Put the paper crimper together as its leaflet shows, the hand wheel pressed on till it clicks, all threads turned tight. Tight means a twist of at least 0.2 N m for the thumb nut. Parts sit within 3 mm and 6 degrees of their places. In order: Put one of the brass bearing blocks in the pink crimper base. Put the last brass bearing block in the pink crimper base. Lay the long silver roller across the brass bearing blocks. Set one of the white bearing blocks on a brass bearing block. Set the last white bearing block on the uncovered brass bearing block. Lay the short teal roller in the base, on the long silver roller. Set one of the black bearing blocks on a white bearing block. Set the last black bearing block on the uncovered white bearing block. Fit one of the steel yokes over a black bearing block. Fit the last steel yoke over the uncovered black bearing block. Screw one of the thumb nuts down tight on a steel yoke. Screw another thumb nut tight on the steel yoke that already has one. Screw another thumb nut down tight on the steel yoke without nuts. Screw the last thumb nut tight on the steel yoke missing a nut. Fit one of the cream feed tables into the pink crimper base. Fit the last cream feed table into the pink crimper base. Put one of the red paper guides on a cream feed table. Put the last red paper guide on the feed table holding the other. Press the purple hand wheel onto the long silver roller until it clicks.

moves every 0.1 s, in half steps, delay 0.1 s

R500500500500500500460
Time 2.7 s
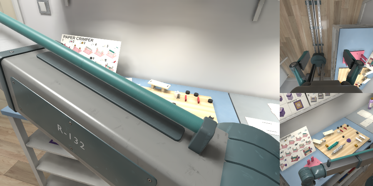C531 R335558382500600500523500597096e357506370

R517506507500496500460
R544514520500490500460
R577526536500482500460
R601534547500476500460
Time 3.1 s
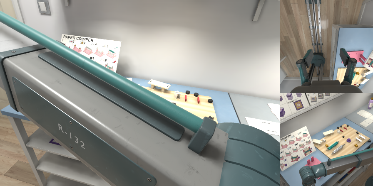C531 R341560385500600500518500598066e362508372

R615540552500472500500
R621542553500470500500
R622542554500470500500
R624542555500470500500
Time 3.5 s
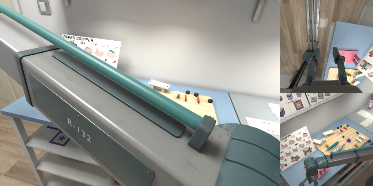C531 R361567394500600500502500600039e381514379

R624542555500470500500
R624542555500470500500
R622542554501470498500
R622542554501470498500
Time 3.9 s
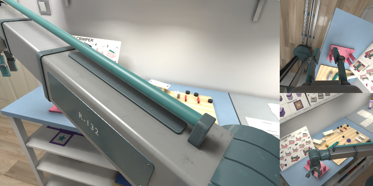C531 R379573402499600500486500599039e395519385

R624540555501470498500
R624540555500470500500
R624542555500470500500
R622542554500470500500
